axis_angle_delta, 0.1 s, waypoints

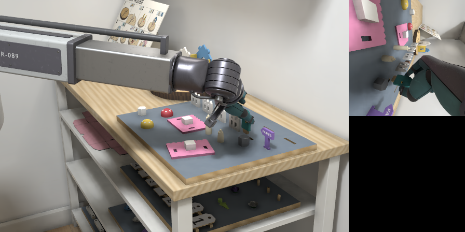R 672 -360 71, 72 -2 -69, 2 100 0, 9, tips 15 27 122, 16 69 123, 7 33 71, -8 29 64, -17 31 56. Base. Camera 16 -1266 505, 42 83 -36, 89 -46 -3

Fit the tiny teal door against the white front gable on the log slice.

position: -2.5 5.8 1.2; rotation: -0.15 -0.97 -0.16 0.8; gripper: 0.0; thumb: 0.2 1.5 -0.4; index: 0.2 -1.5 -0.3; middle: 0.0 0.0 0.1; ring: 0.0 0.0 -0.1; little: 0.1 0.0 0.1
base: 0.0 0.0 0.0
